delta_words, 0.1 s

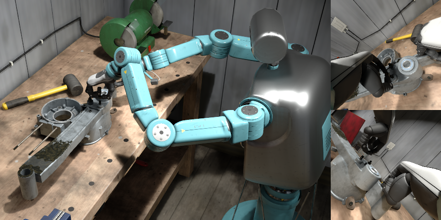R -188 1029 1458, -58 81 -11, -80 -59 -15, 0, tips 21 44 80, 17 52 126, 6 43 74. L -203 1002 1342, -1 100 -1, 99 1 -11, 3, tips 17 -33 106, 19 -58 108, 6 -45 64. Camera 1142, 2 61 79, 100 -3 0

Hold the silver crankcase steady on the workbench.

R left 1 down 8 away 1 tipright 1t500500500i502487495m500500500 L left 2 down 10 close 3t500498499i501504498m500500500
